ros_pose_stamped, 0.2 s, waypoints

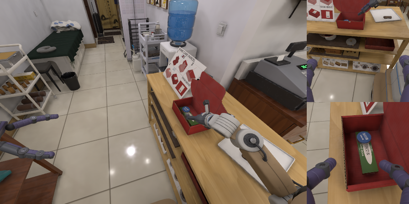R 453 -355 154, 76 -11 -64, -14 -99 0, 68, tips 0 -43 146, 0 42 147. L 375 221 334, 16 -87 -47, -98 -19 1, 126, tips 0 75 146, 0 -74 147. Base. Camera 96 -21 653, 71 -20 -68, -27 -96 0
right_pose: {position: {x: 0.4533, y: -0.3554, z: 0.1537}, orientation: {x: 0.904, y: -0.063, z: 0.422, w: 0.029}}
right_gripper: {position: 0.0683}
right_thumb: {thumb_x: 0.0000, thumb_y: -0.0427, thumb_z: 0.1461}
right_index: {index_x: 0.0000, index_y: 0.0422, index_z: 0.1467}
left_pose: {position: {x: 0.3750, y: 0.2211, z: 0.3338}, orientation: {x: 0.663, y: -0.544, z: 0.394, w: 0.332}}
left_gripper: {position: 0.1261}
left_thumb: {thumb_x: 0.0000, thumb_y: 0.0746, thumb_z: 0.1460}
left_index: {index_x: 0.0000, index_y: -0.0741, index_z: 0.1465}
base: {forward: 0.0000, left: 0.0000, turn_left: 0.000}

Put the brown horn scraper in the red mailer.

right_pose: {position: {x: 0.4537, y: -0.3553, z: 0.1535}, orientation: {x: 0.904, y: -0.063, z: 0.422, w: 0.029}}
right_gripper: {position: 0.0823}
right_thumb: {thumb_x: 0.0000, thumb_y: -0.0527, thumb_z: 0.1481}
right_index: {index_x: 0.0000, index_y: 0.0512, index_z: 0.1487}
left_pose: {position: {x: 0.3752, y: 0.2210, z: 0.3337}, orientation: {x: 0.663, y: -0.544, z: 0.394, w: 0.331}}
base: {forward: 0.0000, left: -0.0001, turn_left: 0.000}
